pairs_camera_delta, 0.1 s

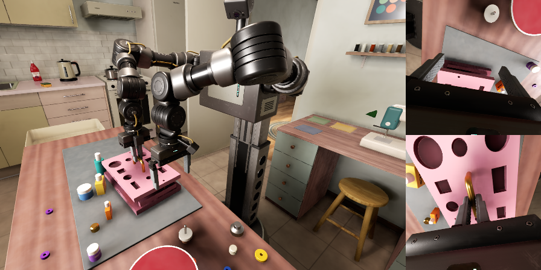R -270 94 805, -2 90 43, 72 -29 63, 11. L -98 134 628, -1 90 43, -72 29 -63, 110. Base. Camera 1413, 2 -90 -43

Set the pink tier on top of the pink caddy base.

R: position x=+0 y=+0 z=+0 grip=-11 | L: position x=+0 y=+0 z=+0
